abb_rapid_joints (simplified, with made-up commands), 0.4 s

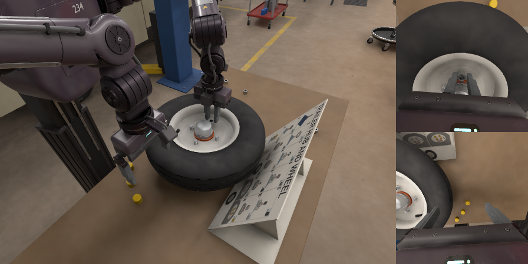R joints 128 44 -125 124 -69 19 0, 396 -179 249, -1 1 -100, -25 -97 -1, 110. L joints 102 28 -112 101 -72 7 58, 470 104 166, 1 0 -100, 97 -24 1, 23. Torso joints 785. Base. Camera 624 -442 664, -25 66 -71, 95 32 -4
T_ROB_R: MoveAbsJ [128.4,43.9,-124.9,124.4,-69.2,19.1,0.0], v10, fine, tool0;
T_ROB_R: g_MoveTo 110.0;
T_ROB_L: MoveAbsJ [101.9,28.2,-112.0,100.6,-71.7,6.9,57.6], v10, fine, tool0;
T_ROB_L: g_MoveTo 23.1;
Set_torso [785.3];
Set_base [0.0,0.0,0.0];

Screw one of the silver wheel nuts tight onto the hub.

T_ROB_L: MoveAbsJ [103.4,27.4,-115.4,100.7,-68.8,7.9,69.6], v40, fine, tool0;
T_ROB_L: g_MoveTo 9.1;
